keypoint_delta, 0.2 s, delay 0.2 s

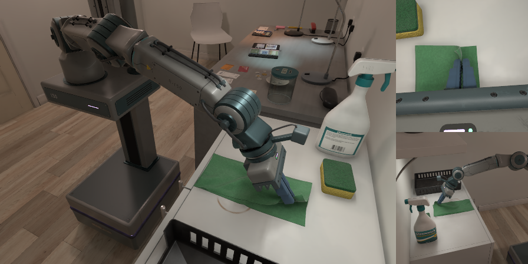R 188 413 326, 53 82 -23, -39 -1 -92, 3. Camera 1255, -1 59 80, 100 1 0

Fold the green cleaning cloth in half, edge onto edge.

R498509497502499502498499494
